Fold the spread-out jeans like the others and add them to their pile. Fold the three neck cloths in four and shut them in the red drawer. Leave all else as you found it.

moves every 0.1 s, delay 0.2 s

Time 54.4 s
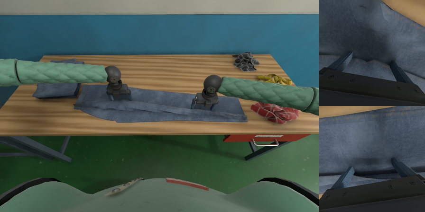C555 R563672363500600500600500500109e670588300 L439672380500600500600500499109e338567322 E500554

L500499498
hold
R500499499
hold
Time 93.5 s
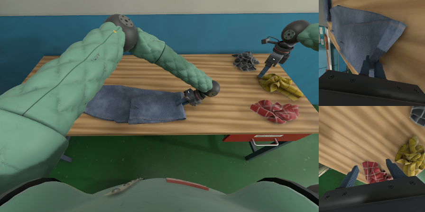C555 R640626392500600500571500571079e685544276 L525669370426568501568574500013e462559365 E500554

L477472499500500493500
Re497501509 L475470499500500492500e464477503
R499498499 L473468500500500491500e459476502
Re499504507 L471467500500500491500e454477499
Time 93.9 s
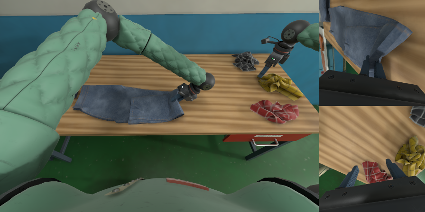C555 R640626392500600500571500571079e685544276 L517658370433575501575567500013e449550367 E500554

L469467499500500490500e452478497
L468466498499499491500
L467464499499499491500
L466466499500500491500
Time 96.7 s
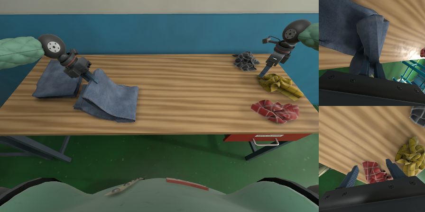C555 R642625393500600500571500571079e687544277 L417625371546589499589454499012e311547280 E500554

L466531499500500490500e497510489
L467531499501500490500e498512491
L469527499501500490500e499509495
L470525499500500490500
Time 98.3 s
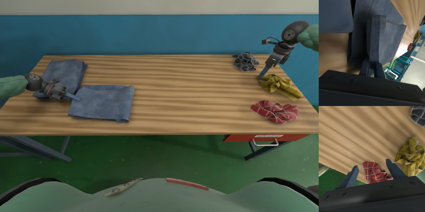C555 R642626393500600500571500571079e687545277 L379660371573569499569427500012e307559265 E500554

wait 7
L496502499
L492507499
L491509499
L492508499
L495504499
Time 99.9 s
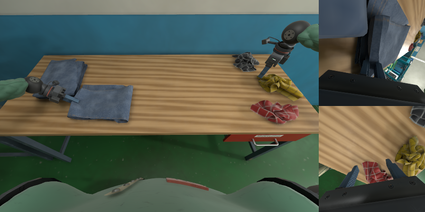C555 R642626393500600500571500571079e687545277 L375664371573569499569427500012e307561266 E500554

hold
L499498499500500500504
hold
L500498499500500499510
L500498499501500499507
L500498499501500500510
L499497499
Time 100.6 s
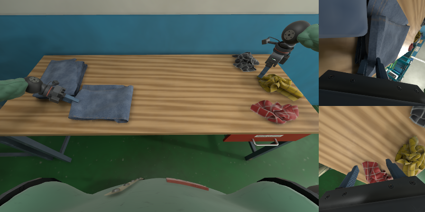C555 R642626393500600500571500571079e687545277 L375664371573568499568427500021e307561266 E500554

L498496499500500500521
L494493499
L488490500500500500526
L480486499500500501500
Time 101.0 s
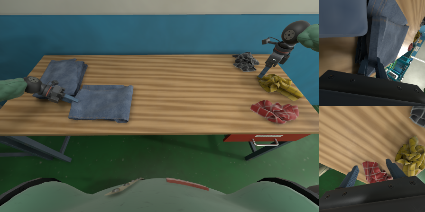C555 R642626393500600500571500571079e687545277 L374663371573568500568427499020e307560265 E500554

L475483499500500501512
L473480498500500501500e498493495
L475479497500500502503e499494497
L481478496500500504500e498493492
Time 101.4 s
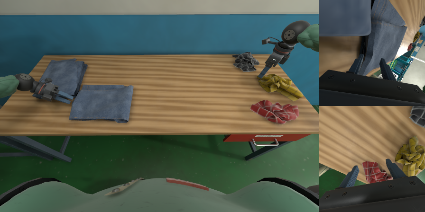C555 R642626393500600500571500571079e687545277 L366658371573569500569427500048e306559262 E500554

L488478494500500506504
L495477494500500510500
L497475492500500514503
L499474490500500515500
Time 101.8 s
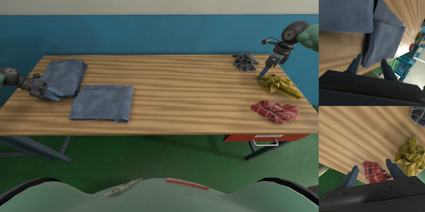C555 R642626393500600500571500571079e687545277 L358649370569573500573431500055e305555256 E500554

L501473489500500515500
L502476490500500513500
L502480491500500510500
L502488494500501506500
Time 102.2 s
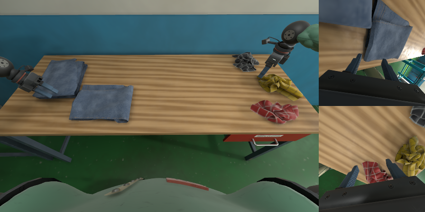C555 R642626393500600500571500571079e687545277 L357639366551586500586449500058e303553248 E500554

L502495497500501502503
hold
hold
hold
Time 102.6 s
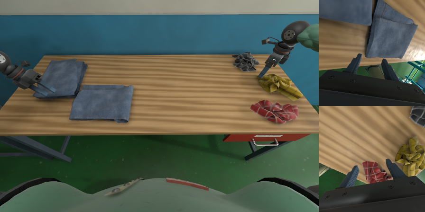C555 R642626393500600500571500571079e687545278 L358634364542591500591458499058e303552245 E500554

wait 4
L501498499
hold
hold
hold
B500502500
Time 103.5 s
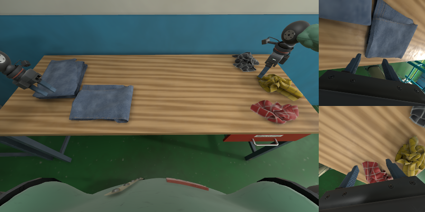C555 R642626393500600500571500571079e687545278 L358633364543590500590457499061e303552245 E500554

B501507500
B503513500
B505519500
B506525500
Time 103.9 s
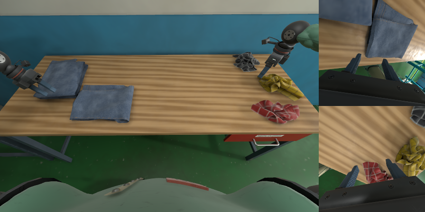C555 R642626393500600500571500571079e687545278 L357633364542591500591458499061e303552245 E500554

B507531500
B508537500
B509541500
B511545500
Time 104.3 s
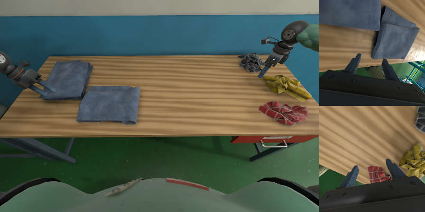C555 R642626393500600500571500571079e688545277 L357633364542591500591458499061e304552244 E500554

B512550500
B512553500
B513556500
B513558500
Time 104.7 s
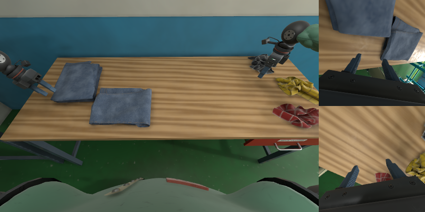C555 R642626393500600500571500571079e690545277 L357633364542591500591458499061e305552244 E500554

B514560500
B514562500
B514563500
B514560500
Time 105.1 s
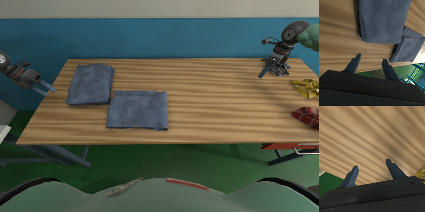C555 R642626393500600500571500571079e690545277 L358633364542591500591458499061e306552244 E500554

B514560500
B514559500
B513557500
B512554500
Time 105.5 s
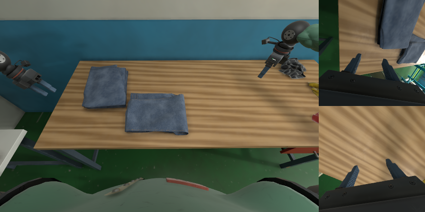C555 R642626393500600500571500571079e691545277 L358634364543590500590457499061e307552244 E500554

B511550500
B511545500
B510542500
B508537500
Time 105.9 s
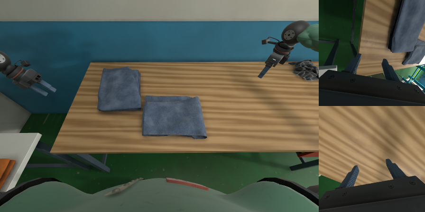C555 R643626393501600500571500571079e691545277 L358634364543590500590457499061e307552244 E500554

B507532500
B506525500
B505519500
B503514500
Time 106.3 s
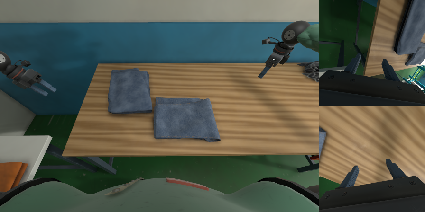C555 R643626393501600500571500571079e690545277 L358634364543590500590457499061e305552244 E500554

B501508500
hold
hold
hold
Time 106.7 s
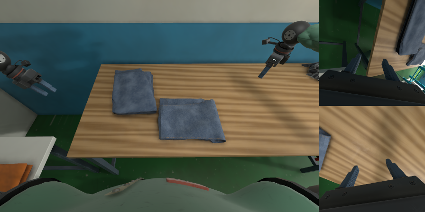C555 R643626393501600500571500571079e688545277 L358634364543590500590457499061e304552244 E500554

hold
hold
hold
hold
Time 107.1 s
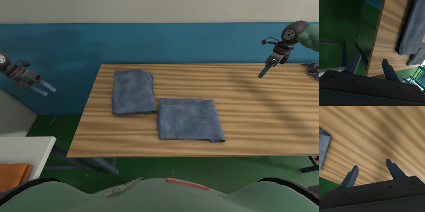C555 R642626393500600500571500571079e687545278 L358633364543590500590457499061e303552245 E500554

hold
hold
R498500497499502502500
R495502494499504505500
R491504491498507508500
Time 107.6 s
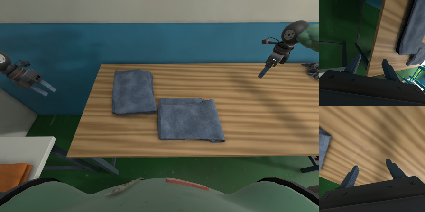C555 R642626393500600500571500571079e687545278 L358633364543590500590457499061e303552245 E500554

R488505488497509511500
R485506486497510512500
R484508484497510512500
R482508484497510512500
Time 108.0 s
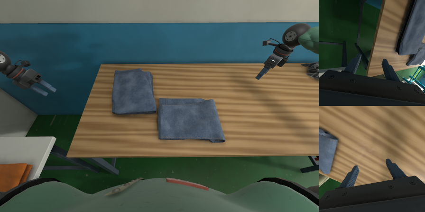C555 R638628390489599497577510563079e688546275 L358633364543590500590457499061e303552245 E500554

R482509483497510512500
R480510482497510512500
R479509482498509512500
R479510481498510512500
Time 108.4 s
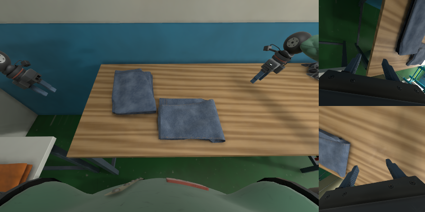C555 R631632383471596495582527550079e690549270 L358633364543590500590457499061e303552245 E500554

R478510481497510511500
R478511480497509511500
R477511480497509512500
R475513478496509512500
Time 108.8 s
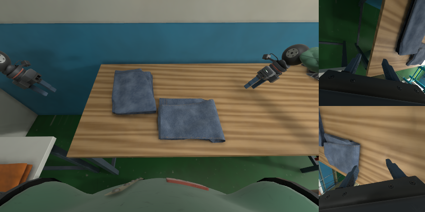C555 R621637376455589497583543536079e691552264 L358633364543590500590457499061e303552245 E500554

R473513475495508511500
R471514470495508511500e501502496
R468515467494507511500
R465516465494506511500
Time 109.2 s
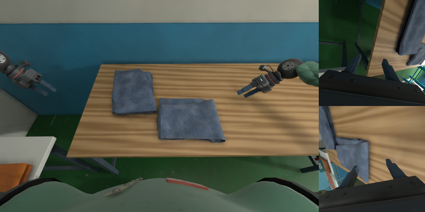C555 R610643366440580499578559522079e692554259 L358633364543590500590457499061e303552245 E500554

R465518467494506510500
R469518474494507510500
R472518481494507510500
R478519490496504507500
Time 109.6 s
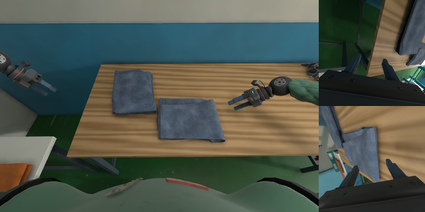C555 R595651353428570499569572509079e693556256 L358634364543590500590457499061e303552245 E500554

R482520496
R486517499500500501500
R487513499
R489507499
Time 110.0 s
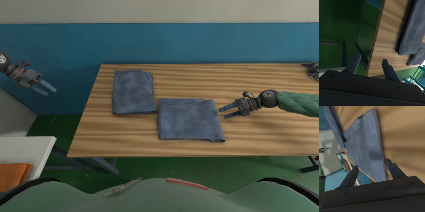C555 R586659348421562500562579500079e692559261 L358634364543590500590457499061e303552246 E500554

R489504499e496501516
R492501499
R494500499
R497501499
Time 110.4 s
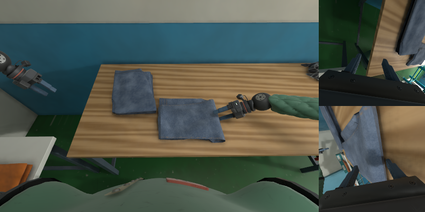C555 R579664347421562500562579500079e690561266 L358634364543590500590457499061e303552245 E500554

R498500499
hold
hold
R498500499
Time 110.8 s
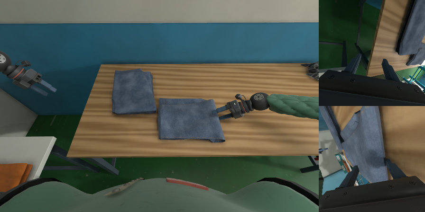C555 R578664348422562500562578500079e690560268 L358634364543590500590457499061e303552246 E500554

R497501499
R494501499
R491501499
R489501499
R487501499
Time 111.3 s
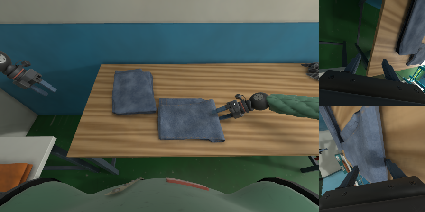C555 R578664348422563500563578500079e690560268 L358634364543590500590457499061e303552246 E500554

R486501499
R485501499
R483501499
R482501499
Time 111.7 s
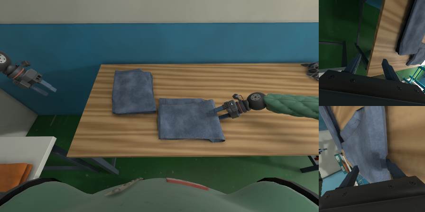C555 R575664348422563500563578500079e689561271 L358634365543590500590457499061e303552246 E500554

R483501499
R487501499
R491501499
hold
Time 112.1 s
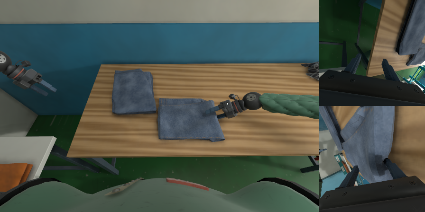C555 R569664348423563500563577500079e688561274 L358634365543590500590457499061e303552246 E500554

R494501498
hold
hold
R496501499
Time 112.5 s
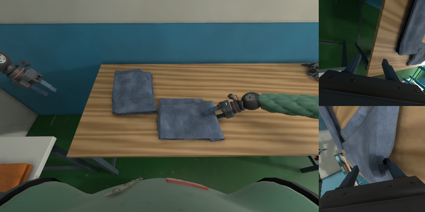C555 R568664348423563500563577500079e688561275 L358634364543590500590457499061e303552246 E500554

R496501499500500503493
R498501499
R499502499500500502485
R500503499
R502502499500500502492
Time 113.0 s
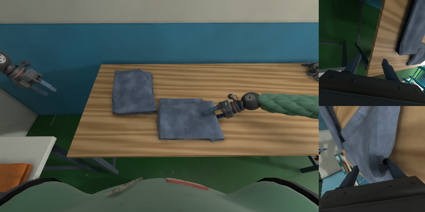C555 R568664348422563500563578500078e688562275 L358634364543590500590457499061e303552246 E500554

R503502498
R503502498500500501492
R503502499
R502503499500500500490
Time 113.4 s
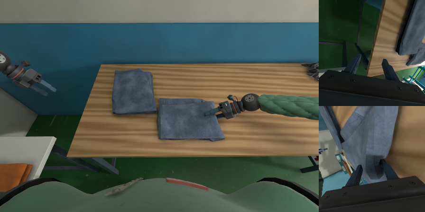C555 R568666347421562500562579500056e688563274 L358634364543590500590457499061e303552245 E500554

R502503499500500500490
R502502499500500500492
R502502499
R502503499501500500493
